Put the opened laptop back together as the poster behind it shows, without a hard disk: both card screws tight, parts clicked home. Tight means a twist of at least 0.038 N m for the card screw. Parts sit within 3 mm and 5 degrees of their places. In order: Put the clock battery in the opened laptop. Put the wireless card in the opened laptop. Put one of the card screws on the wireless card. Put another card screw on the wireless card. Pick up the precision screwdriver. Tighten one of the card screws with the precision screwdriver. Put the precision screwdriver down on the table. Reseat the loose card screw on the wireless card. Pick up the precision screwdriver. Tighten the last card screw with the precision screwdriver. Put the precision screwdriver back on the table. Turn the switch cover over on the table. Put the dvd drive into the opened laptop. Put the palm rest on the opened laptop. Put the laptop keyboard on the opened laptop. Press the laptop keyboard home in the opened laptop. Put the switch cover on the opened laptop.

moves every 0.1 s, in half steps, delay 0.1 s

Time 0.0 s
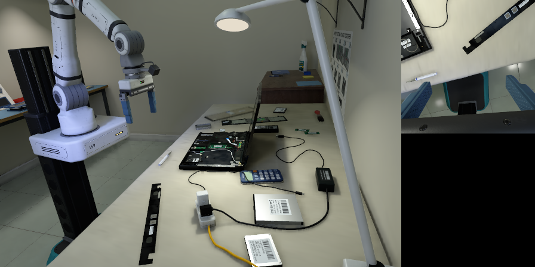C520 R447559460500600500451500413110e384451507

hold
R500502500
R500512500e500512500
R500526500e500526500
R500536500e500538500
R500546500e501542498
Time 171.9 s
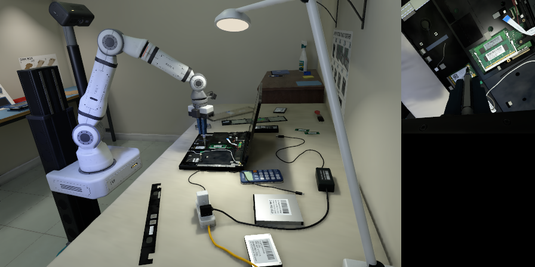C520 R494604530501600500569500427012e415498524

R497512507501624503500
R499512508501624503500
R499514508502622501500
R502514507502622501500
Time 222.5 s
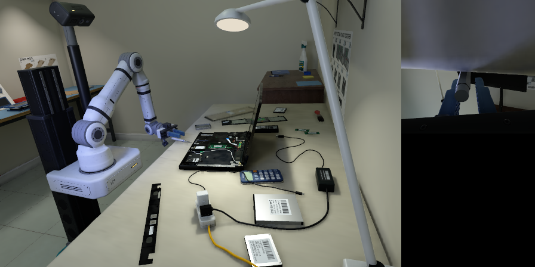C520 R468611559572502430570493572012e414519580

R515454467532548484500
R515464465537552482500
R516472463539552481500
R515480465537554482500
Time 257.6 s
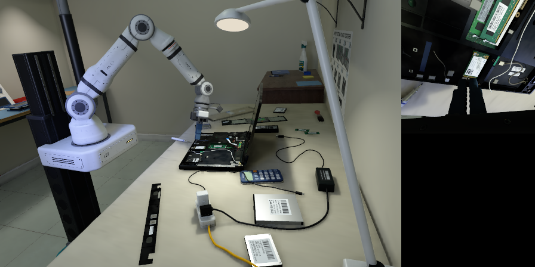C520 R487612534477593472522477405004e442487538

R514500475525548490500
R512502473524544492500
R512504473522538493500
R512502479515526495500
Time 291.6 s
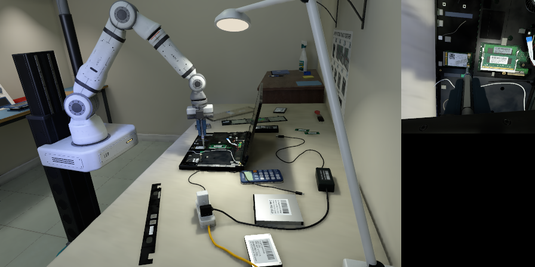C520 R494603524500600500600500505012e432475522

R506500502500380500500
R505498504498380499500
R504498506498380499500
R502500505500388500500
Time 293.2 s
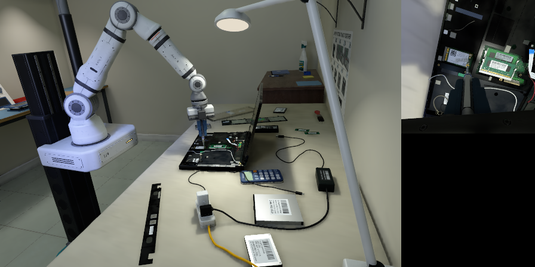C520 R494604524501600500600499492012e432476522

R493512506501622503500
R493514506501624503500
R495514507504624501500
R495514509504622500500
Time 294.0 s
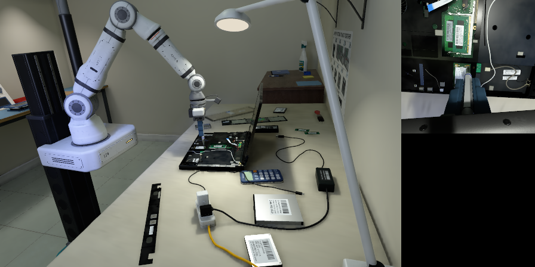C520 R492604526500600498482498402012e432475523

R503512508504624500500
R506512507502622501500
R507512505503622499500
R507512505503622499500
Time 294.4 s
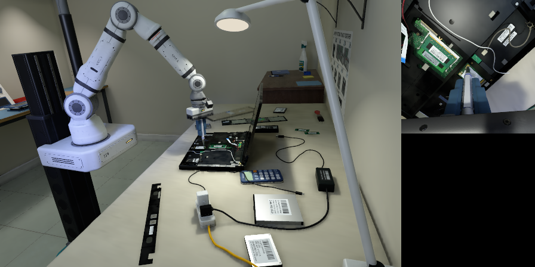C520 R493604527500600499412499453012e432476523

R506512502503622499500
R506512500503624499500
R507512498503624499500
R505512498503622499500
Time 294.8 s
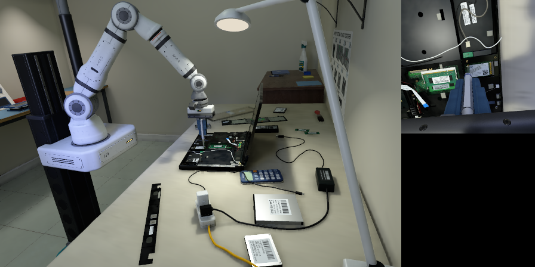C520 R494604527500600499408500539012e433476523

R503512497501622498500
R503512497501616498500
R503512497501574498500
R501512498502528501500
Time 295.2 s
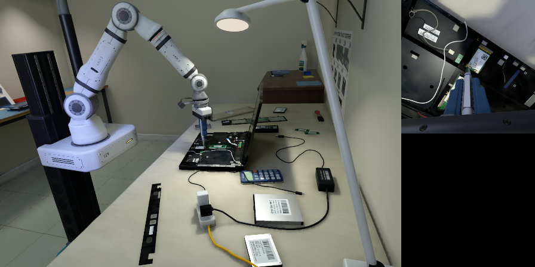C520 R495604526500600499470501595012e433477523

hold
R500512500501502498500
hold
hold
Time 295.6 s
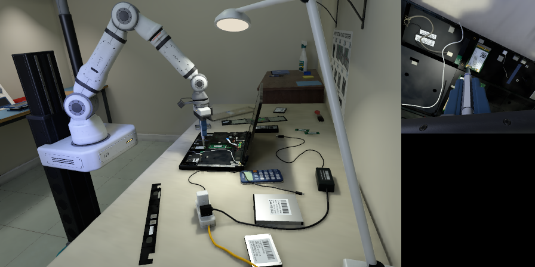C520 R495604526501600500472500596012e433477523

R502504501
R500498500500494500500
R499496504500452500500
R498496506500406500500
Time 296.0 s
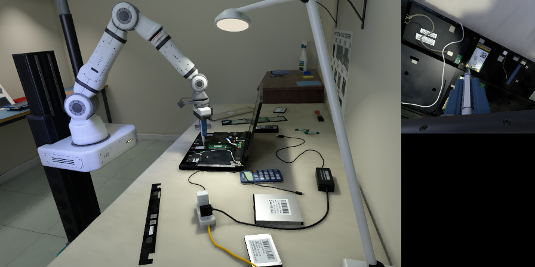C520 R495604526500600500466500594012e433476523

R496498505500384500500
R497500503500380500500
R495500502500380500500
R493500502500380500500
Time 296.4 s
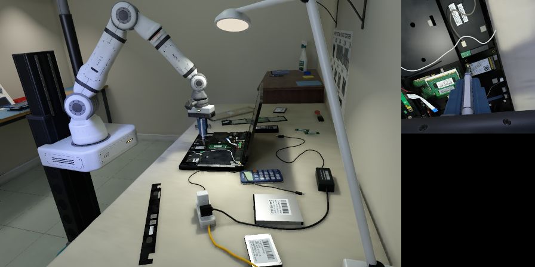C520 R495603527500600500407500537012e432476523

R493500502498380499500
R494500500498380499500
R494500498499378502500
R495500496499378502500
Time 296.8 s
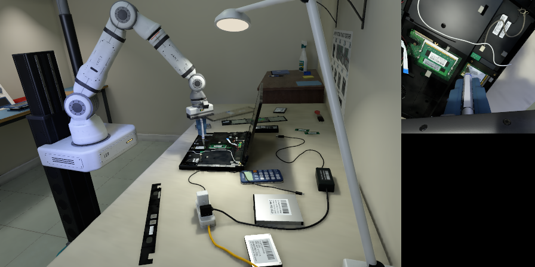C520 R493604527501600500413500451012e432475523

R495500496500380500500
R496500494500380500500
R498500493498380499500
R500500494498380499500
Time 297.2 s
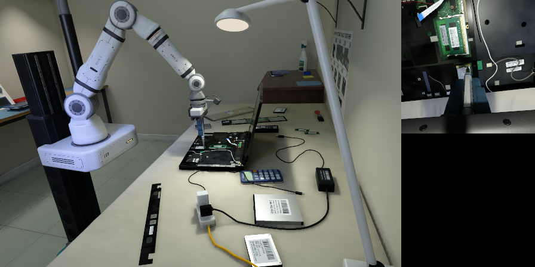C520 R492604526500600500495500400012e431475523

R500498496500380500500
R500498494500378500500
R502500494498378499500
R506500496498380499500
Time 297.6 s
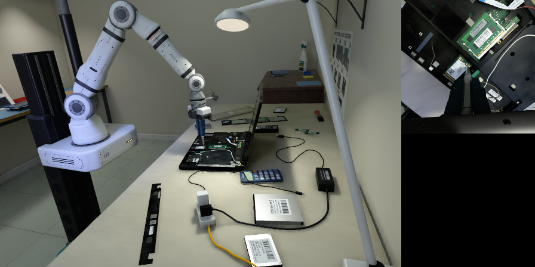C520 R493603525500600500567500426012e431475522

R505500498498380499500
R505500498500380500500
R506500500500378500500
R506500500498378499500
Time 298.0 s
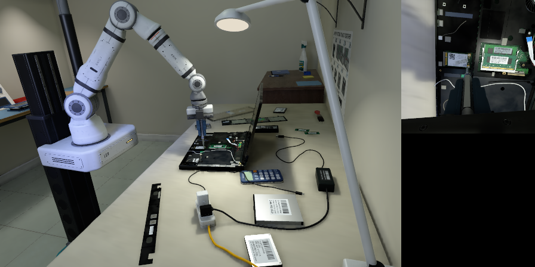C520 R494604524500600500600500505012e432475522

R506500502498380499500
R505498504500380500500
R504498506500380500500
R502500505500388500500
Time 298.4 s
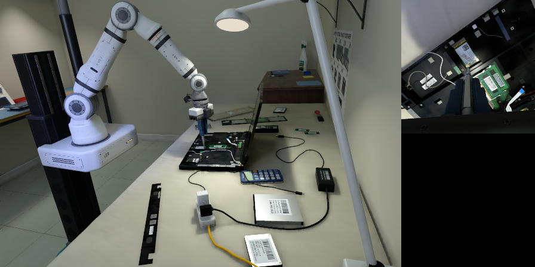C520 R495604525500600500558500581012e432476522

R501500503500428500500
R500502500
R500508500500496500500
R500512500500508500500
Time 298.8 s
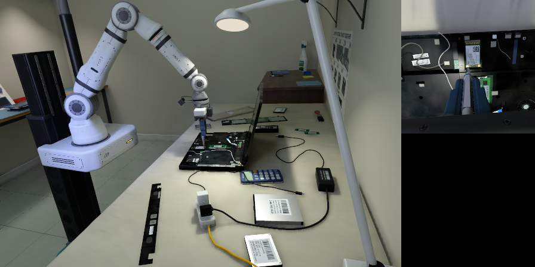C520 R495604525500600500519500598012e433476522

R499512497500550500500
R498514495500594500500
R495514496500616500500
R495512496500622500500
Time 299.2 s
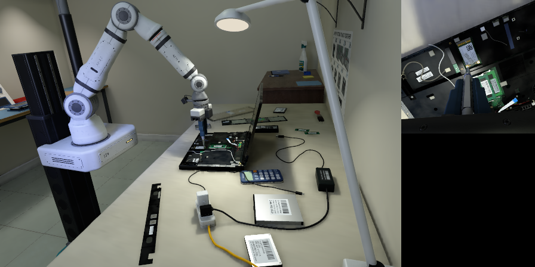C520 R495604525500600500560500580012e433476522

R493512497500624500500
R492514499502624501500
R491514501502622501500
R493514502501622503500
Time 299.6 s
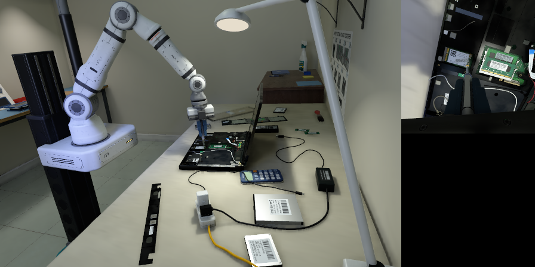C520 R494604524501600500600499503012e432476522

R494512504501624503500
R493512506501624503500
R493514506502622501500
R495512507502622501500
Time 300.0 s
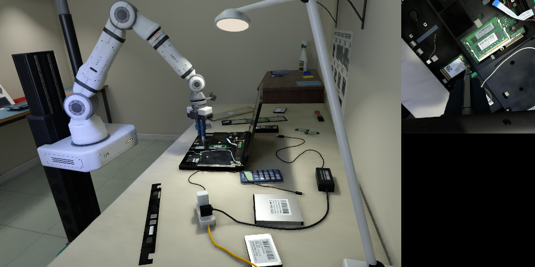C520 R493604525501600499565499424012e432475522

R497512507504622501500
R499512508504622501500
R501512509502624501500
R503512510502624501500
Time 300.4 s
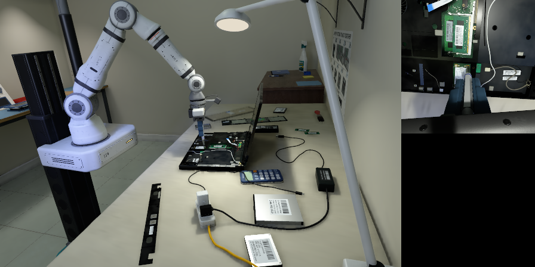C520 R492604526501600499482499402012e432475523

R503512508503622499500
R504512506503622497500
R507512505503622499500
R507512505504624500500
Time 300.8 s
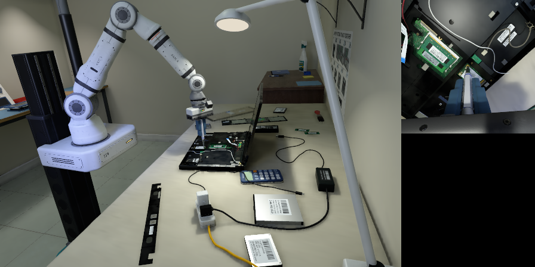C520 R493604527500600499407500463012e432476523

R507512503503624499500
R506512500503622499500
R507512498503622499500
R505512498501622498500
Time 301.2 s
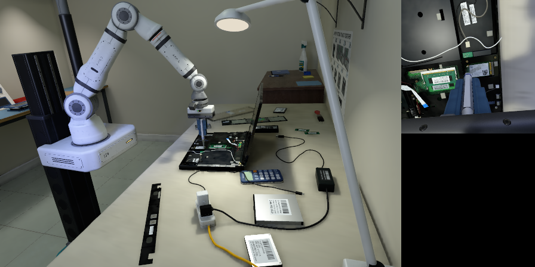C520 R494604527500600499408500539012e433476523

R505512498501624498500
R504512495501616498500
R503512497501574498500
R501512498501528498500
